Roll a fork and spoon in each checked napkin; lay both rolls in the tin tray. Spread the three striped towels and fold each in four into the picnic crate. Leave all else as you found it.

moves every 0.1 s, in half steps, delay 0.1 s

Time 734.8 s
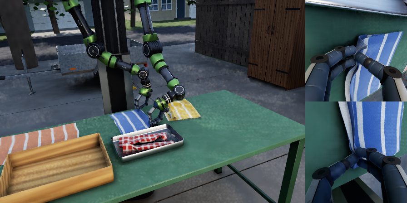C522 R467650612456584467422447468000t500496643i512507645m488508645e401551631 L489650559449585484421447468000t500506642i512492645m488493645e493554626

R504510505 L504510505
hold
R501502502 L501502502
hold
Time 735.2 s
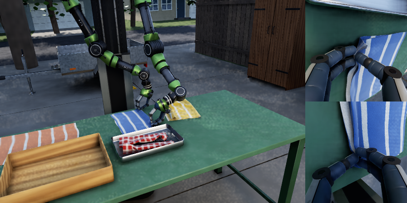C522 R468652613457584467422447468000t500496643i512507645m488508645e405550631 L490652559449585484421447468000t500506642i512492645m488493645e496553623

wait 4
R496500501
L496498501
R496500501
R496500501
hold
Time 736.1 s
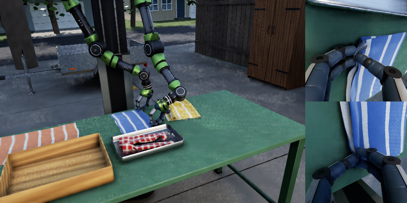C522 R468652613457584467421447468000t500496643i512507645m488508645e405550631 L490652559450585484421447468000t500506642i512492645m488493645e496553623

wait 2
Rt500508496
Rt500502499i500497499m500496499
R499496503t500492502i500505501m500504501 L499496503t500494498i500506498m500505498
Rt500489502i500507501m500506501 L499494503t500499500i500501500m500500499
R501494502t500486502i500511501m500511501 L499492503t500509502i500493501m500492501
R501494502t500491502i500507501m500507501 L499492503t500512503i500491501m500490502
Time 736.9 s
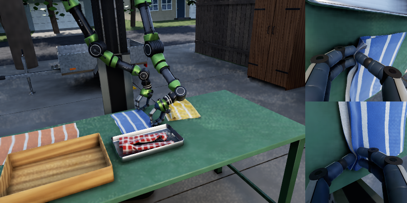C522 R468652613457584467421447468007t500488644i512512646m488512646e405550631 L490651559450585484421447468000t500507643i512491646m488492645e496553624

R501494502t500495501i500505501m500505501 Lt500512502i500491501m500490502
Ri500502500m500502500
L499498503m500498500
hold
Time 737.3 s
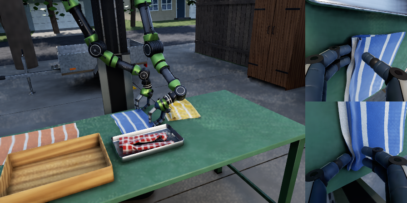C522 R468651613457584467421447468020t500481646i512518646m488518647e404550631 L490651559450585485421447468020t500520645i512482647m488482647e495553624

hold
Lt500499500
L501498502
R501498502
R511498507501500497500 L511498507501500497500
R528498513502500495500 L528496513502500495500
R538494518503500490500 L538494518504500492500
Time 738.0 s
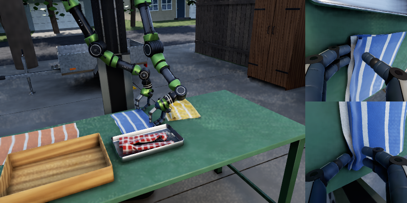C522 R469651613457584467421448468020t500481646i512518646m488518647e405550631 L491651560450585485421448468020t500519645i512482647m488482646e495553624

R536490517505500485500 L536490517506500487500
R519472510508500480500 L519474510508502480500
R496448501512500473500 L496448499512500473500
R467434490516502467500t500498500i500502500m500502500 L466434489511500466500t500503500i500498500m500497500
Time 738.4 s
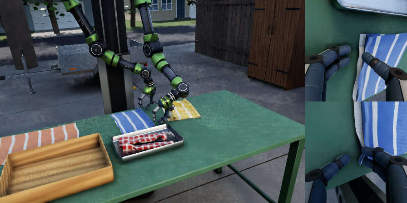C522 R475649615464589470417455466020t500481646i512518646m488518647e406550631 L497649562457589488417455466020t500519645i512482647m488482646e494554628

R438436480518502466500 L440434479511498464500
R415448469520502467500t500495500i500505500m500505500 L415448470507498466500t500505500i500495500m500495500
R398460462519502470500 L399460461504498469500
R390472458519502474500t500495500i500505500m500505500 L391470456501498474500t500505500i500495500m500495500
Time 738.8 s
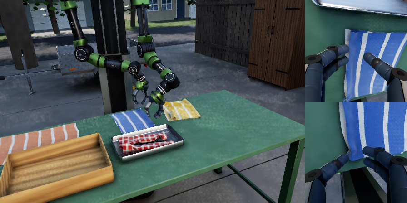C522 R466639612482596480410476463027t500477646i512521646m488521647e382556632 L488639558476597494410475464027t500523645i512479647m488479646e483557639

R387482457516502479500 L389480454502498480500t500503500i500497500
R390490458514500485500t500497500i500503500m500503500 L390488458501498485500t500503500i500497500m500497500
R394494459511500490500i500502500 L394494459502500487500m500498500
R399498459508500493500t500498500i500503500m500502500 L398496462502500489500t500502500i500498500m500498500
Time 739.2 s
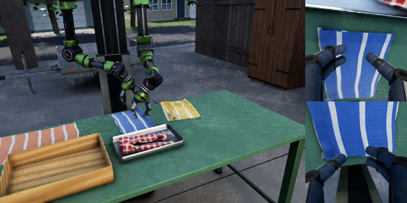C522 R448636605494599490408490462035t500473646i512525646m488525647e361556637 L470636551488599496408487462035t500527645i512474647m488475646e480557642

R399500459507500495500i500502500 L399498461503500490500
R401502461507500495500t500498500i500502500m500502500 L399498461504500492500t500502500i500498500m500498500
R399502461507502495500m500502500 L399500461502500493500
R402502462505502496500t500498500i500502500m500502500 L399500461502500493500t500502500i500498500m500498500
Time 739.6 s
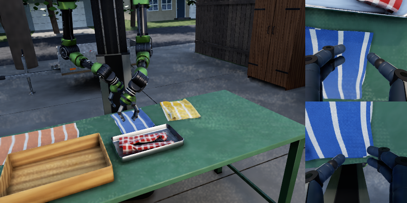C522 R431636598498600495408496462039t500471646i512528647m488527647e353555646 L453636544494600498408494462039t500529645i512473647m488473647e479556636

R402504462506500498500 L399502461502500493500
R402506462504500499500m500501500 L399504461i500498500m500498500
R401508461504500499500i500501500m500501500 L399506461501500496500t500501500i500499500m500499500
R399510459 L399508461501500497500
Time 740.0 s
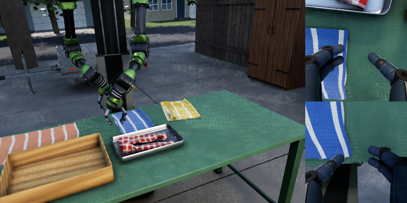C522 R415637592500600498407500462042t500470646i512529647m488529647e355553655 L437637538499600499407498462042t500530645i512471647m488471647e475555626

R399510459503500501500 L399508461501500497500
R409510464 L410508466
R429510474 L431506473
R454508484 L456504484
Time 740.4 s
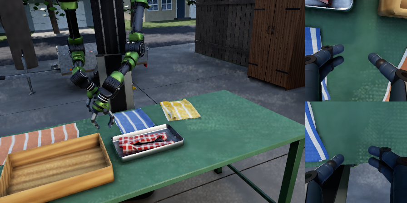C522 R399639585501600500407501462043t500470646i512530647m488529647e363553658 L421639531500600500407501462043t500531645i512471647m488471647e467550614

L478502493
hold
hold
hold
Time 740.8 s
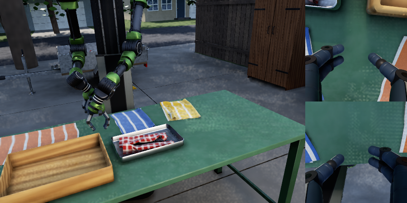C522 R395639584500600500407500462043t500470646i512530647m488529647e366554657 L417639530500600500407500462043t500531645i512471647m488471647e464548609

hold
hold
L503498501
R503498501 L504498501
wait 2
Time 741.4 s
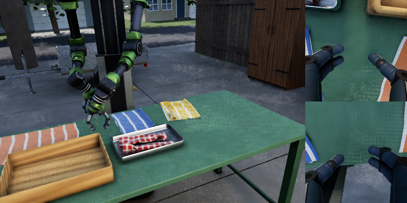C522 R395639584500600500407500462043t500470646i512530647m488529647e366554657 L417639529500600500407500462043t500531645i512471647m488471647e464548609

hold
hold
B501498500
B502491500
B505482500
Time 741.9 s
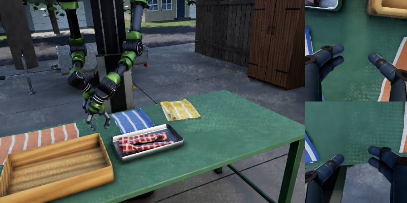C522 R395639583500600500407500462043t500470646i512530647m488529647e366554657 L417639529500600500407500462043t500531645i512471647m488471647e464548609

L496500501 B507471500
B510462500
B512453500
B514447500
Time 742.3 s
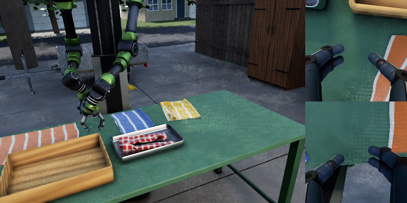C522 R386639580500600500407499462043t500470646i512530647m488529647e355554653 L408639526500600500407500462043t500531645i512471647m488471647e453548605

B515442500
B516438500
B516436500
B516435499
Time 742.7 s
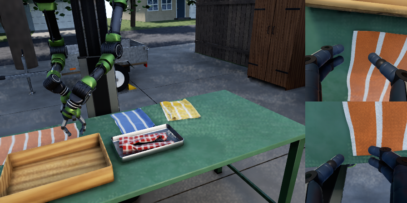C522 R362639571500600500407500462043t500470646i512530647m488529647e333554644 L384639517500600500407500462043t500531645i512471647m488471647e431548596

B516437499
B516439500
B515444500
B513449500
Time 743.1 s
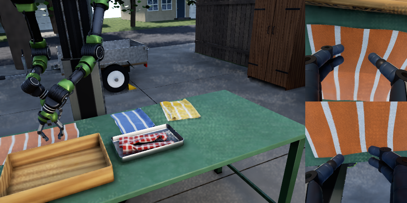C522 R336639561500600500407500463043t500470646i512530647m488529647e307554635 L358639507500600500407500462043t500531645i512471647m488471647e405548587

B511457500
B509465500
B506475500
B504485500
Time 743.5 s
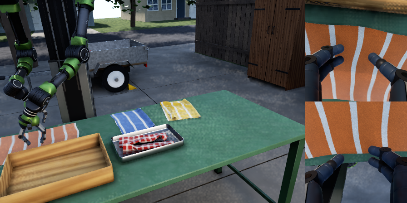C522 R318639554500600500407500463043t500470646i512530647m488529647e289554628 L340639500500600500407500462043t500531645i512471647m488471647e388548580

hold
hold
hold
hold
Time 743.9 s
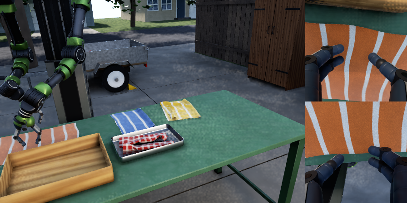C522 R315639553500600500407500463043t500470646i512530647m488529647e285554627 L337639499500600500407500462043t500531645i512471647m488471647e384548579

hold
hold
R498500501
hold
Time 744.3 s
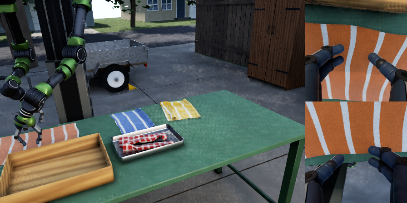C522 R315639553500600500407500463043t500470646i512530647m488529647e286554627 L337639499500600500407500462043t500531645i512471647m488471647e384548578

hold
hold
R501502502 L501500502
R501512502e499514498 L501512502e499512498
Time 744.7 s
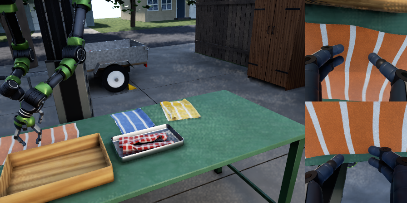C522 R315639553500600500407500463043t500470646i512530647m488529647e286554627 L337639499500600500407500462043t500531645i512471647m488471647e384548578

R501530502e500532500 L501530502e499530498
R501546502e500548500 L501546502e500546500
R501552502e500554500 L501550502e500554500
R501544502e500548500 L501544502e500548500
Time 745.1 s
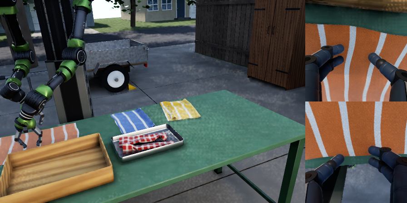C522 R315643553500600500407500463043t500470646i512530647m488529647e286558626 L337643499500600500407500462043t500531645i512471647m488471647e384552578

R501526502e500532500 Le500532500
hold
R501502502
L501500502
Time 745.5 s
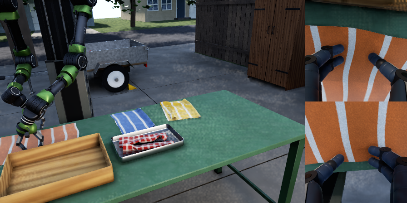C522 R315649553500600500407500463043t500470646i512530647m488529647e286564627 L337649499500600500407500462043t500531645i512471647m488471647e384558579

hold
hold
R504500501t500497500i500502500m500502500 L503500501t500502500i500498500m500498500
R506500500t500496500i500504500m500504500 L506500500t500504500i500496500m500496500
R511500500t500495500i500505500m500505500 L508500499t500505500i500495500m500495500
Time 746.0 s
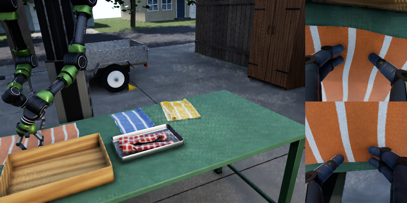C522 R315649553500600500407500463044t500469646i512530647m488530647e286564627 L337649499500600500407500462044t500531645i512470647m488470647e384558578

R513500500i500503500m500503500 L509500497
R513502500t500496500i500504500m500504500 L509502497t500504500i500496500m500496500
R510504499t500497500i500504500m500504500 L509502497t500504500i500496500m500496500
R508506499t500497500m500504500 L508504499
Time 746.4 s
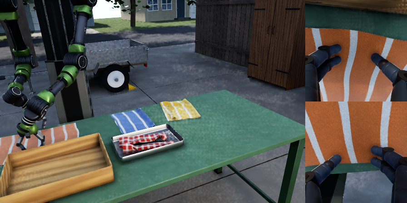C522 R317649552500600500407500462053t500464646i512534647m488534647e285564626 L338650498500600500407500462053t500536645i512466647m488466647e384558578

R508506499 L506504500
R506506500 L503506501
R504508501 L503508501
R501512502 L501514502499500498500
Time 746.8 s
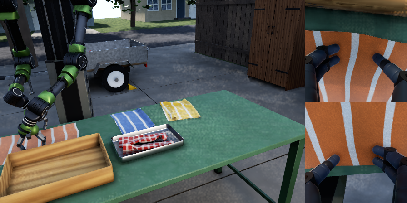C522 R318651552500600500407500462059t500462646i512537647m488538647e285564625 L339650498500600500407500462059t500539645i512463647m488463647e384558577

R501518502 L501518502501500497500
R501518502 L501518502501500496500
R501516502 L500516500
R501512502 L501510502501500497500
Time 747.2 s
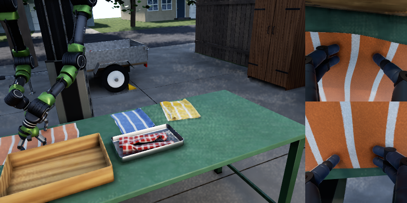C522 R318653552500600500407500463059t500462646i512537647m488538647e285565624 L339653498501600500407501462059t500539645i512463647m488463647e383556575

hold
Rt500499500
hold
Lt500501501
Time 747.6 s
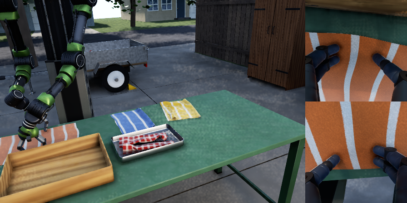C522 R318654552500600500407500463059t500462645i512538646m488538646e285565623 L339654498502600500407502462058t500538645i512462647m488463647e383555574

hold
Rt500502500i500498500m500498500 Lt500498500i500502500m500502500
Rt500507499i500495500m500495500 Lt500494500i500505500m500505500
Rt500511498i500492499m500492499 Lt500490499i500508499m500507499
Rt500511498i500491499m500491499 Lt500491499
Rt500511498i500490499m500490499 Lt500490499i500508499m500507499
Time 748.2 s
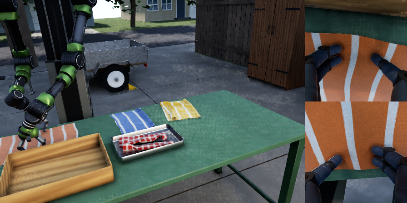C522 R318654552500600499407499463048t500469644i512534646m488534645e285565623 L339654497502600500407502462048t500533645i512467646m488468646e383556574

R501506504t500506500i500493500m500493500 Lt500494500i500505500
Rt500502501i500496501m500496501 Lt500497500i500503500m500503500
Rt500496501i500501501m500500501 Lt500502501i500499501m500499501
Rt500492502i500504502m500504502 Lt500506502i500496501m500496501
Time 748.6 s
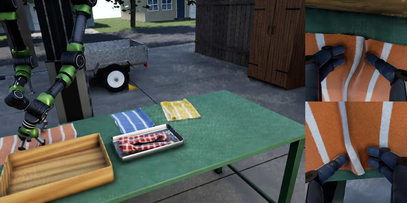C522 R318654552499600499407499463035t500476644i512527645m488528645e285565623 L339654497502600500407502462038t500527644i512472646m488472646e382556574

Rt500491502i500505501m500505501 Lt500507502i500495501m500495501
Rt500491502i500506502m500505502 Lt500507502i500495501m500495501
Rt500492501i500506501m500506501 Lt500508501i500496500
Rt500492501i500506501 Lt500508501i500496500m500497500
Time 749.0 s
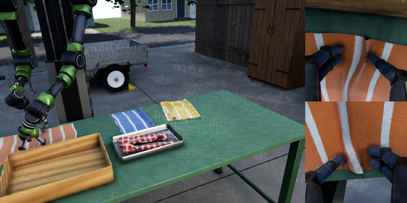C522 R319654552500600499407500462044t500469645i512530646m488530646e285565623 L339654497502600500407502462044t500529645i512468647m488468647e383556574

Rt500494501i500506501m500505501 Lt500508501
Rt500498501i500502501m500502501 Lt500505501i500500501m500499500
Rt500506500i500496500m500496500 Lt500498501i500503500m500503500
Rt500512498i500491499m500492499 Lt500491499i500508499m500508499
